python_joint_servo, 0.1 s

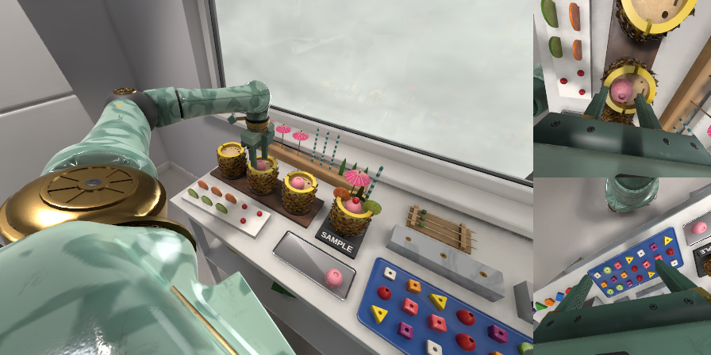R joints 108 45 -94 124 -114 108 -136, 375 -165 251, 0 1 -100, 0 100 1, 110. L joints 77 79 -77 92 117 -101 -31, 429 510 149, 2 0 -100, 96 26 2, 48. Torso joints 366. Base. Head 52 42. Camera 108 66 569, 46 58 -68, 78 -62 0
right.servo_j([1.890, 0.792, -1.634, 2.171, -1.993, 1.887, -2.372])
right.gripper.move(0.110)
left.servo_j([1.341, 1.385, -1.340, 1.606, 2.047, -1.763, -0.540])
left.gripper.move(0.048)
torso.move(0.366)
base.move(0.000, 0.000, 0.000)
head.move(0.901, 0.741)

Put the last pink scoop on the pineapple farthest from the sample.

left.servo_j([1.414, 1.392, -1.304, 1.624, 2.148, -1.918, -0.458])
left.gripper.move(0.060)
head.move(0.899, 0.741)
